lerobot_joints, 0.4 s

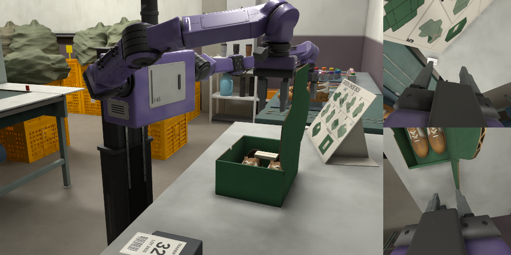R joints 118 19 73 57 -22 -123 -25, 606 -148 312, -1 0 -100, 98 22 -1, 41. L joints 152 95 42 76 -53 -123 -1, 402 661 178, 7 -3 -100, -44 -90 0, 67. Torso joints 720. Base. Camera 981 -964 508, -59 76 -28, 79 61 -1
{"right_j1.pos": 117.7, "right_j2.pos": 19.4, "right_j3.pos": 72.9, "right_j4.pos": 56.8, "right_j5.pos": -21.8, "right_j6.pos": -122.7, "right_j7.pos": -24.6, "right_grip.pos": 44, "left_j1.pos": 152.0, "left_j2.pos": 95.1, "left_j3.pos": 42.0, "left_j4.pos": 75.5, "left_j5.pos": -52.5, "left_j6.pos": -123.0, "left_j7.pos": -1.2, "left_grip.pos": 71, "t1.pos": 719.5, "forward.pos": 0.0, "left.pos": 0.0, "turn_left.pos": 0.0}

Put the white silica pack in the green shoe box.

{"right_j1.pos": 114.6, "right_j2.pos": 11.8, "right_j3.pos": 72.7, "right_j4.pos": 43.1, "right_j5.pos": -21.6, "right_j6.pos": -124.3, "right_j7.pos": -29.4, "right_grip.pos": 44, "left_j1.pos": 147.5, "left_j2.pos": 92.2, "left_j3.pos": 29.8, "left_j4.pos": 61.5, "left_j5.pos": -55.3, "left_j6.pos": -101.8, "left_j7.pos": -24.3, "left_grip.pos": 71, "t1.pos": 719.6, "forward.pos": 0.0, "left.pos": 0.0, "turn_left.pos": 0.0}
